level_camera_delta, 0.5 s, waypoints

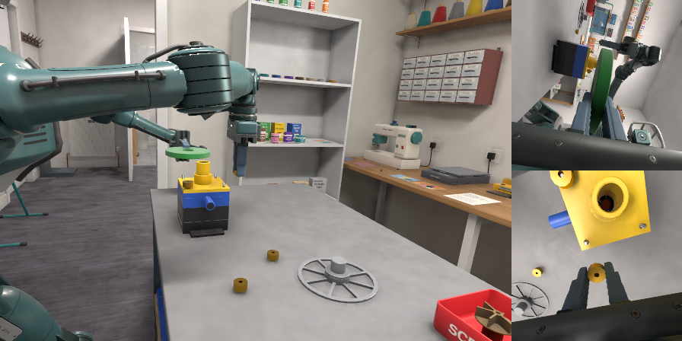R -31 173 752, -1 100 -1, -29 1 96, 24. L -222 182 1037, 34 -1 -94, 1 -100 1, 16. Base. Camera 323, 1 22 97, 100 -6 0

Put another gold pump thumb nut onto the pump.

R443463557501403500477 L500500500500500500498 B500500500
